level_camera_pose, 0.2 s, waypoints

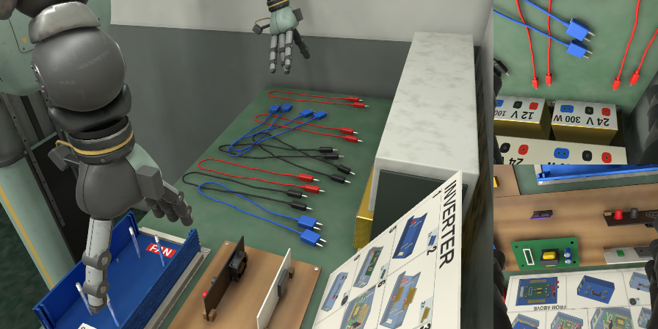R -159 352 339, 0 100 0, 42 0 91, 126, tips 0 -75 145, 23 74 147, 0 74 147, -23 74 147. L 112 403 1085, 28 94 -22, 47 6 88, 126, tips 0 76 145, 23 -103 128, 0 -74 147, -23 -103 129. Base. Camera 567, -4 57 82, 100 7 0
R460588335500600500542500591126t500500500i500500500m500500500r500500500 L528601521528594478547506588126t500500500i500500500m500500500r500500500 B500500500

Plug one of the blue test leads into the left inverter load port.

L528602520530594481539506592125t500496500m500505500
